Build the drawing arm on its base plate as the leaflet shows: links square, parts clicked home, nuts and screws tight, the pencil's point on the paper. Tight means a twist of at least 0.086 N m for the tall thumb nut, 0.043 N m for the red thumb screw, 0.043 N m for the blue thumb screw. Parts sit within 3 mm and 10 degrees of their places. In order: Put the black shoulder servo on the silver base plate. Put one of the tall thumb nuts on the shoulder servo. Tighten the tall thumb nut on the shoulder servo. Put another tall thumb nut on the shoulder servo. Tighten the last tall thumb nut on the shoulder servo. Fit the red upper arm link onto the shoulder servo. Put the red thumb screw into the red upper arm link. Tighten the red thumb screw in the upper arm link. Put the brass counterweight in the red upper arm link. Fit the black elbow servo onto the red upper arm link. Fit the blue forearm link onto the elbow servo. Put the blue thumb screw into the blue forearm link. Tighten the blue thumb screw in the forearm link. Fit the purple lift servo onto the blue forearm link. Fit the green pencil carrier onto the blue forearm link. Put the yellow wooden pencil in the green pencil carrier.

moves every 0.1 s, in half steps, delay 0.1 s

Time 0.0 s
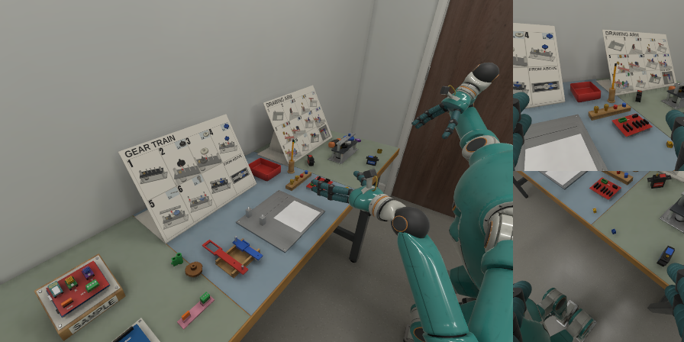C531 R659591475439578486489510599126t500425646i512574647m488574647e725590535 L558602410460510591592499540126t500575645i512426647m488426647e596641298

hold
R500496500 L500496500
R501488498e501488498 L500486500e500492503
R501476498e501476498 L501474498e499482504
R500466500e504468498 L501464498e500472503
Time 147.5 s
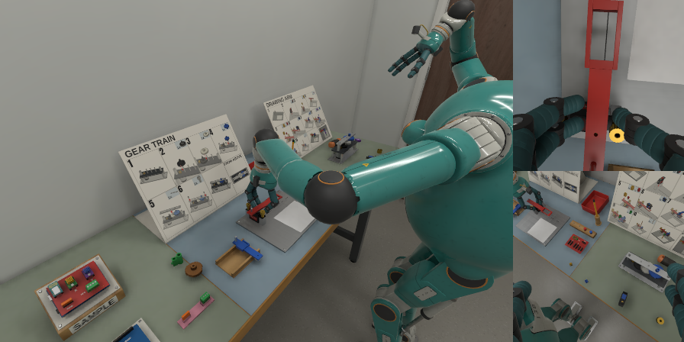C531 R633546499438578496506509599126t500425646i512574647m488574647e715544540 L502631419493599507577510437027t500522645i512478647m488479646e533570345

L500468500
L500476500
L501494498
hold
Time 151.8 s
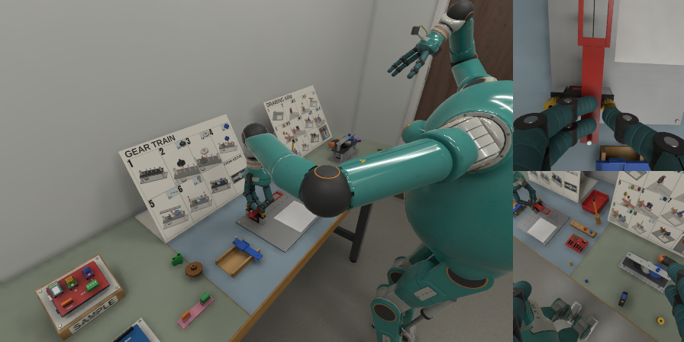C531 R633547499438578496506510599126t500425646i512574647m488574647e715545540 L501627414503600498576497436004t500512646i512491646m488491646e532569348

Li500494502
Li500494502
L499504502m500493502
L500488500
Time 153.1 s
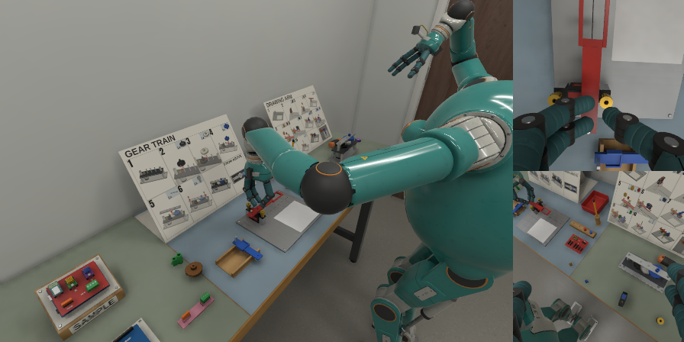C531 R633546499438578496506509599126t500425646i512574647m488574647e715544540 L501623414503600498576497436010t500514646i512487647m488487647e532567347

Lt500550499i500454500m500454500
Lt500536495i500463495m500464495
Lt500520494i500479494m500479494
Lt500510496
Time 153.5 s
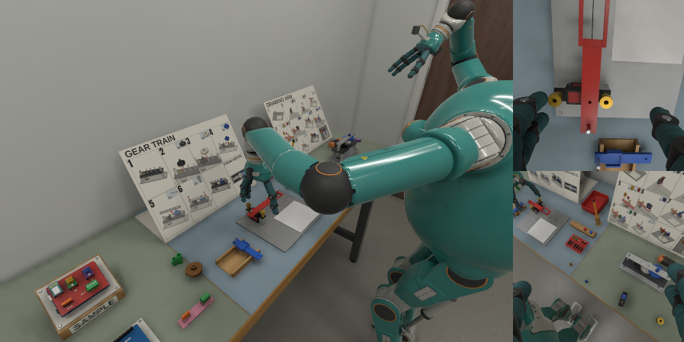C531 R633546499438578496506509599126t500425646i512574647m488574647e715544540 L501623414503600498576497436117t500569648i512434649m488435650e532567347

Lt500506498m500494498
hold
L506498508502498501500t500492500i500508500m500507500
L517496523508492507500t500487500i500513500m500512500
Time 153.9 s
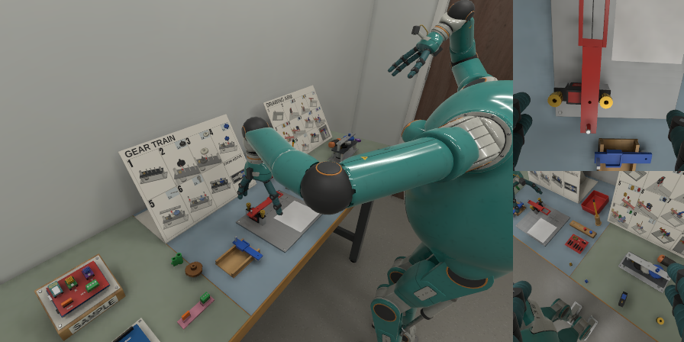C531 R633546499438578496506509599126t500425646i512574647m488574647e715544540 L501623414503600498576497436126t500576645i512427646m488426647e532567347

L527492536514486512500i500512500m500511500
L533490544517482514500t500491499i500511499m500510499
L536488550519482514500t500493500i500512500m500511500
L539488553521482513500t500494500i500512500m500511500
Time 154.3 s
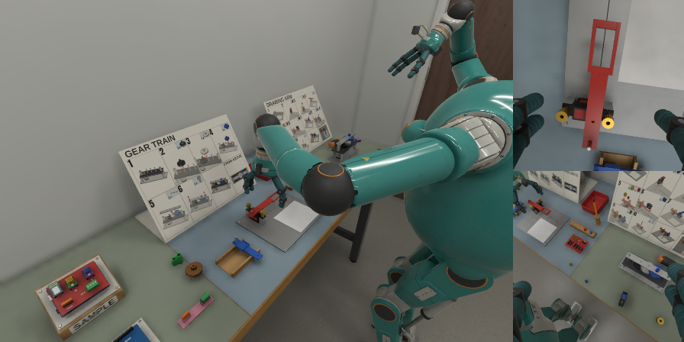C531 R633546499438578496506509599126t500425646i512574647m488574647e715544540 L506621421495600506582508443105t500563646i512441647m488440647e532567346

L539488553519480509500t500494500i500513498m500512500
L538490554517480504500t500493500i500512494m500512497
L536492553513482501500t500492500i500513488m500512493
L536496553510482498500t500491499i500513486m500513486
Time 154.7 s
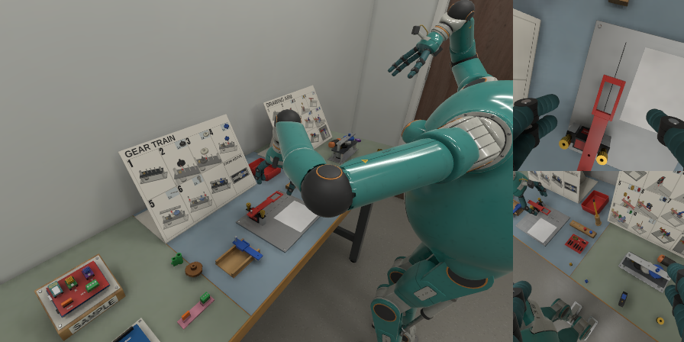C531 R633546499438578496506509599126t500425646i512574647m488574647e715544540 L514618433486597519588521458082t500555646i512457644m488454646e532569348

L538500554507482495500t500491497i500511490m500512487
L538504554505482494500t500491493i500510495m500510491
L536508553505480494500t500491490i500509499m500510496
L536514553504480495500t500487487i500506500m500509499
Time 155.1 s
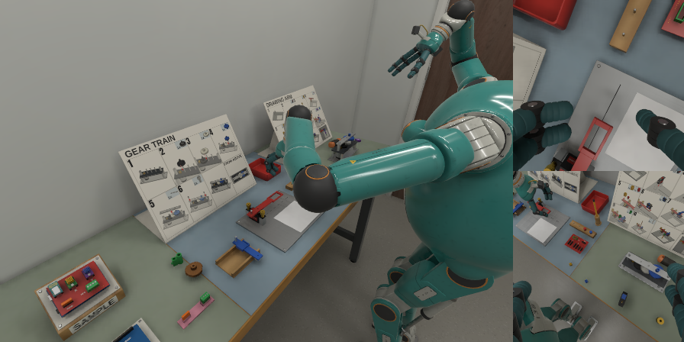C531 R633546499438578496506509599126t500425646i512574647m488574647e715544540 L524618446486596523594520474053t500542641i512473631m488471631e529575360

L535518551504482495500t500489490i500505500m500506500
L535522551504482495500t500491494i500504500m500505500
L533526550502482494500t500494498m500504500
L533528550498482493500t500495500
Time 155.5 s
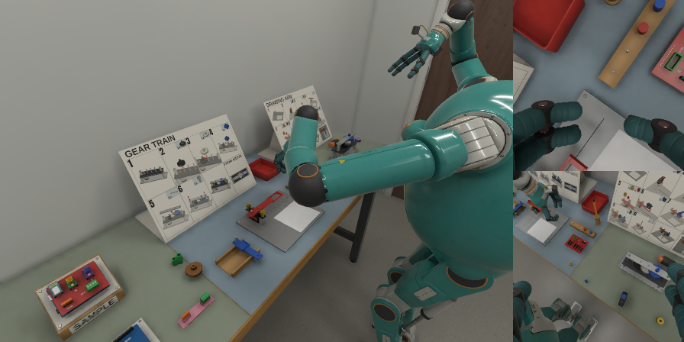C531 R633546499438578496506509599126t500425646i512574647m488574647e715544540 L531623458486596524598517488032t500529629i512479631m488479631e529581373

L533528550494480492500t500492500
L533530550487480491500t500496499i500502499m500501499
L532532549484480491500t500498500i500501500m500500499
L533530550481480491500t500499499i500502499m500502499
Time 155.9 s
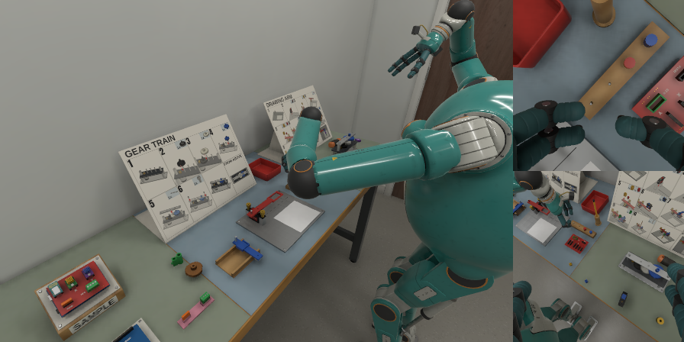C531 R633546499438578496506509599126t500425646i512574647m488574647e715544540 L539629469489598515599510502024t500522629i512481631m488481630e531586390

L530532545481482494500t500496498i500504498m500504498
L524534537483486496500t500499500i500501500m500500501
L516528524489490498500t500499501i500498501
L508512512496496499500
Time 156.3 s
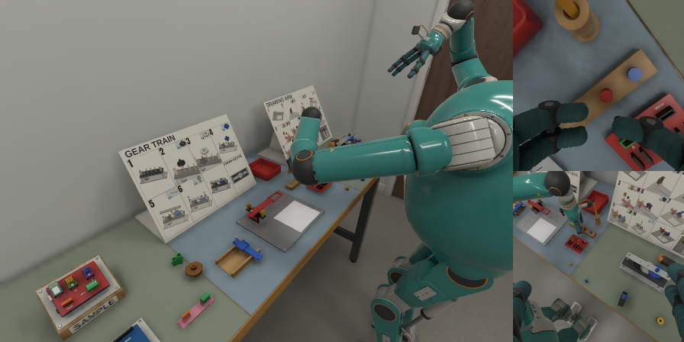C531 R633546499438578496506509599126t500425646i512574647m488574647e715544540 L544636477493600501599507513019t500520628i512484629m488484629e535588403

hold
L500500500m500499500
hold
L498504499
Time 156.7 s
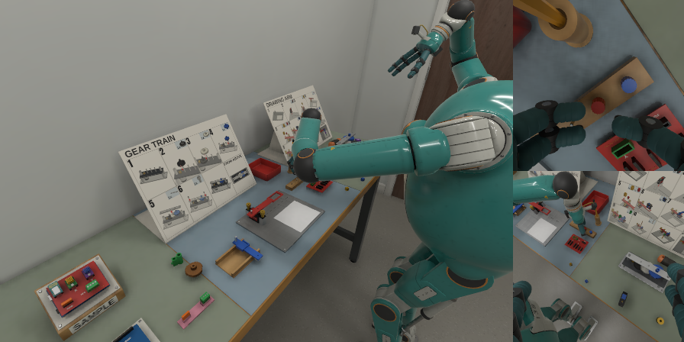C531 R633546499438578496506509599126t500425646i512574647m488574647e715544540 L545637478493600499599507515022t500520629i512481631m488481631e537588405

L497512500
L499520502
L500524500
L501518498
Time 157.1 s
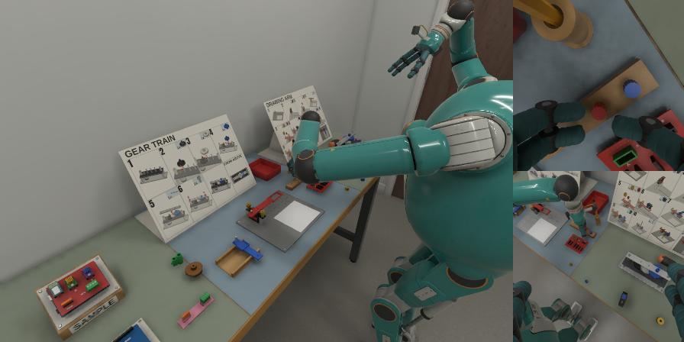C531 R633546499438578496506509599126t500425646i512574647m488574647e715544540 L545640478493600499599507515022t500520629i512481631m488481631e537589405

L500508500
L500504500
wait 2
Lt500495500i500505500m500504501
hold
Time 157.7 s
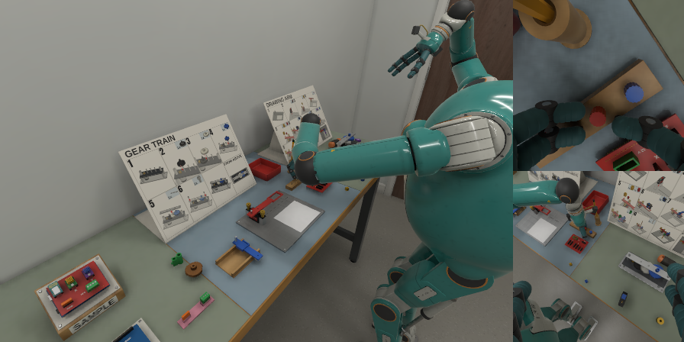C531 R633546499438578496506509599126t500425646i512574647m488574647e715544540 L545642478493600499599507515022t500520629i512481631m488482630e537590405

Lt500495500i500505500m500504500
Lt500497500i500505500m500505500
Lt500497500i500505500m500505500
Lt500497500i500505500m500505500
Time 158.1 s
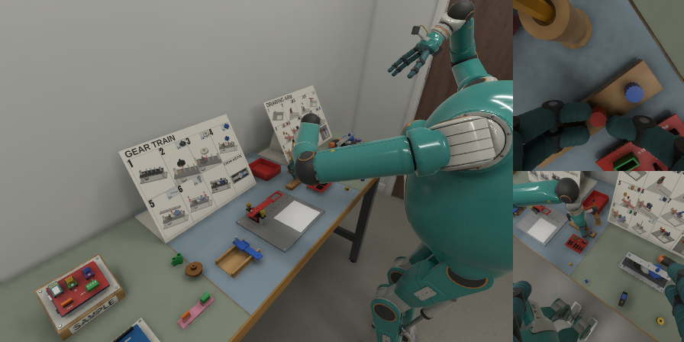C531 R633546499438578496506509599126t500425646i512574647m488574647e715544540 L545642478493600499599507514012t500515629i512486631m488486630e537590405

Lt500497500i500501500m500505500
Lt500502500m500505500
Li500500499m500505500
Lt500500499i500502499m500500499
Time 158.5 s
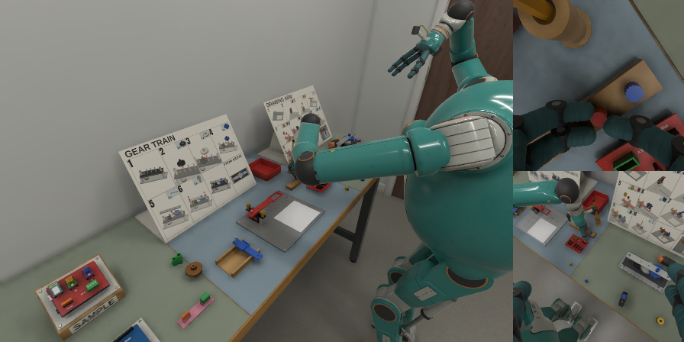C531 R633546499438578496506509599126t500425646i512574647m488574647e715544540 L545642478493600499599507515006t500513629i512488632m488492631e537590405

Lt500497499i500504498m500500499
Lt500496499m500500499
Li500503499
hold
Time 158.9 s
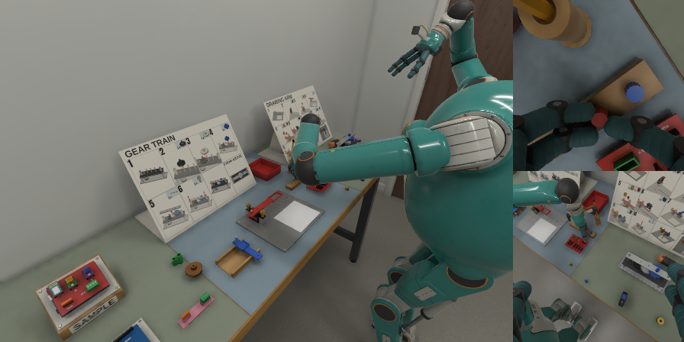C531 R633546499438578496506509599126t500425646i512574647m488574647e715544540 L545642478493600499599507515005t500513629i512489631m488493630e537590405

hold
L498476499506490502500i500504498m500501500e499500492
L497456495513476503500t500497499e493498481
L489454485523460504500i500505498m500501500
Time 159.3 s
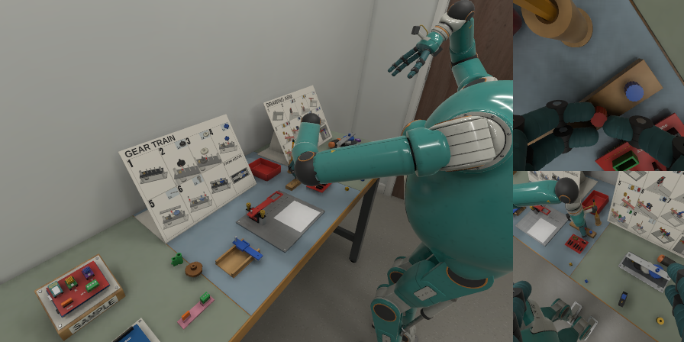C531 R633546499438578496506509599126t500425646i512574647m488574647e715544540 L545639478492600502598507520004t500512629i512489631m488493630e537590403

L482468471529448504500
L478470465533442502500t500496498m500501499
L476474463534442500500
L475476462534442498500i500506497m500502499
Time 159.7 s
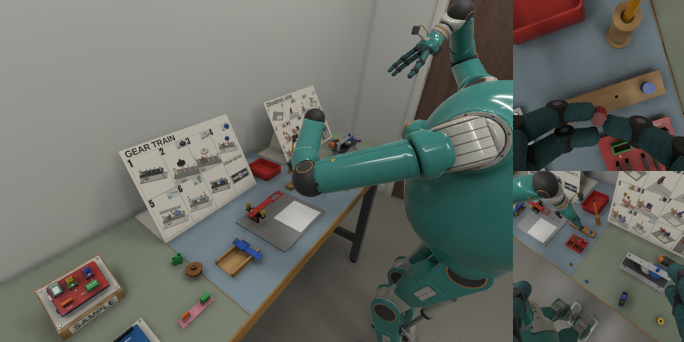C531 R633546499438578496506510599126t500425646i512574647m488574647e715544540 L541632473487597518585502552004t500512629i512489631m488494629e534592391

L473478461533442492500e507526424
L473478461533442489500t500495498e512528428
L472478459530442487500t500495497
L472476459523440483500i500507497
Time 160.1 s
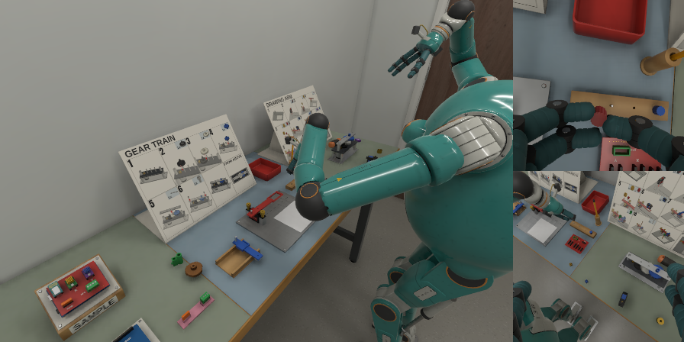C531 R633546499438578496506510599126t500425646i512574647m488574647e715545540 L535626464479591537549478584003t500512629i512489631m488496628e535598371

L469476460514438478500
L467478458511438475500
L466482457512438474500
L467484456514438475500
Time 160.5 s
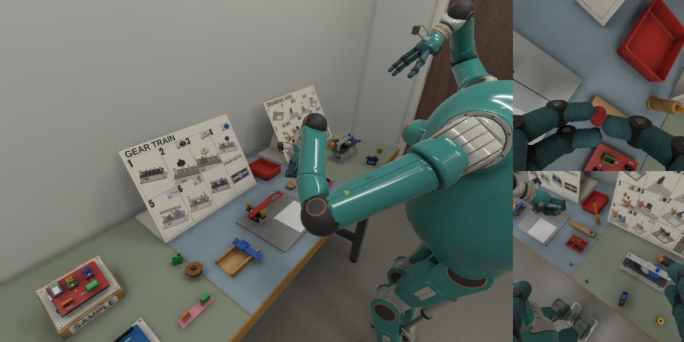C531 R633546499438578496506510599126t500425646i512574647m488574647e715544540 L529621456477590538508463593003t500512629i512488632m488496628e537599365

L466486454513438476500e514516475
L466490454513438476500
L466496454513438476500
L466500454514438478500e508494457
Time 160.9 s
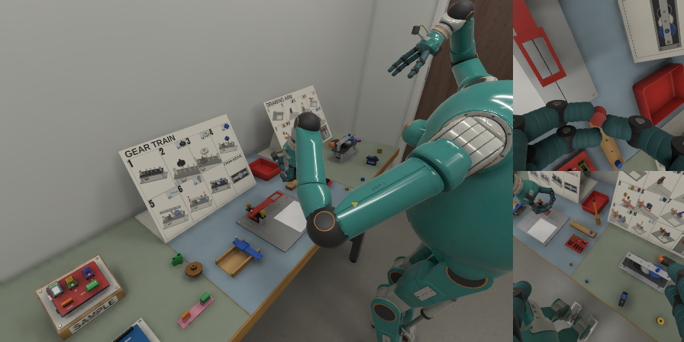C531 R633546499438578496506509599126t500425646i512574647m488574647e715544540 L520618445476590536453457577003t500512629i512488632m488496628e540603357

L466502454514438478500e508492457
L466504454508440475500e507498474
L467508458501440472500e494478479
L466508460495440469500e480454480
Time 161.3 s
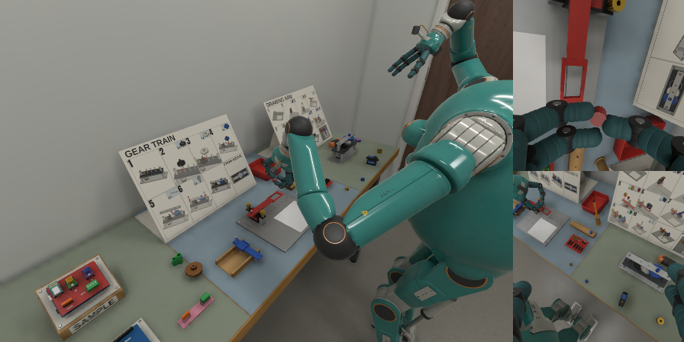C531 R633546499438578496506509599126t500425646i512574647m488574647e715544540 L513618436476591534420462547003t500512629i512488632m488496628e541601351

L468508461491442468500e478448486
L470512461488442468500e478444492
L469508462487442470500e479446500
L469512462484442470500e479448506
